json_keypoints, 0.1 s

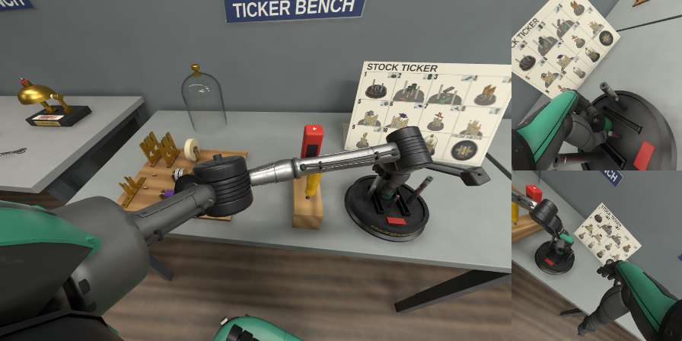R 417 -360 1098, 0 0 -100, 94 35 0, 96, tips 15 -12 123, 21 106 124, 4 106 125, -13 107 122, -28 104 102. L 569 -142 863, -2 -3 -100, -97 25 1, 14, tips 15 -25 124, 15 -63 126, 7 -45 62, -10 -43 56, -22 -42 51. Base. Head 24 38. Camera 139 34 1283, 62 32 -71, 40 -92 -6
{"right": {"points": [416.8, -360.2, 1218.1, 362.5, -380.5, 1098.1, 471.4, -340.4, 1098.2], "thumb": [15.0, -12.0, 123.1], "index": [21.1, 105.7, 124.2], "middle": [4.0, 106.2, 125.3], "ring": [-12.5, 106.7, 121.6], "little": [-28.1, 104.4, 102.2]}, "left": {"points": [571.1, -138.5, 982.6, 552.6, -137.7, 862.8, 585.6, -146.1, 862.5], "thumb": [14.6, -24.7, 124.4], "index": [15.2, -62.7, 125.5], "middle": [6.5, -44.9, 62.3], "ring": [-9.8, -42.7, 55.7], "little": [-21.8, -41.6, 51.0]}, "base": [0.0, 0.0, 0.000], "head": [0.413, 0.668]}

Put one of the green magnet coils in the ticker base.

{"right": {"points": [416.7, -359.9, 1218.2, 362.5, -380.2, 1098.2, 471.3, -340.1, 1098.3], "thumb": [14.9, -11.9, 123.1], "index": [21.1, 105.6, 124.3], "middle": [3.9, 106.2, 125.3]}, "left": {"points": [571.4, -138.8, 982.0, 559.3, -139.6, 862.2, 579.2, -144.6, 861.9], "thumb": [15.6, -33.7, 122.4], "index": [16.2, -54.7, 123.5], "middle": [6.5, -45.0, 62.3], "ring": [-9.9, -42.9, 55.3], "little": [-21.4, -41.6, 51.0]}}
